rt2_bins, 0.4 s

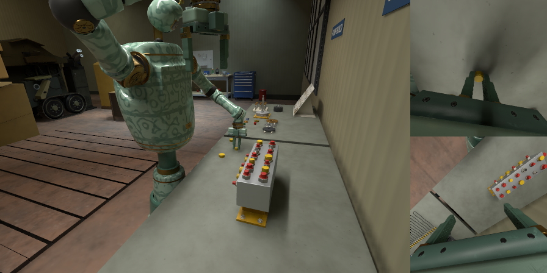R 382 -332 1383, 0 0 -100, 42 91 0, 110. L 302 316 879, 0 -22 -97, 100 1 0, 19. Base. Camera 588 -859 1395, -36 87 -34, 93 37 -4

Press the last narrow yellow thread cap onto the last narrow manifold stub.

0 128 128 128 128 128 128 0 128 128 164 128 128 128 255 128 128 128
